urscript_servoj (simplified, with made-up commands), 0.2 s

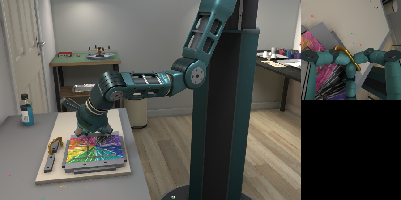R joints 39 20 78 -34 -74 162, 297 -381 755, -65 -33 -68, -70 62 36, 7, tips 0 -12 136, 12 7 136, -9 5 134. Torso joints 613. Base. Camera 1083 68 1150, -90 -29 -32, -30 95 -1
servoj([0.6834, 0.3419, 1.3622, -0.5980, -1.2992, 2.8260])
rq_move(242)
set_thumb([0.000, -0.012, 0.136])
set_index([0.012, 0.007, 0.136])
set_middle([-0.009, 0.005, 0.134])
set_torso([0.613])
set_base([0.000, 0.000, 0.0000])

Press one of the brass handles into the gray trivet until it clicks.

servoj([0.6842, 0.3408, 1.3535, -0.5982, -1.2899, 2.8314])
rq_move(255)
set_thumb([0.000, -0.010, 0.134])
set_index([0.006, 0.004, 0.133])
set_middle([-0.008, 0.004, 0.134])
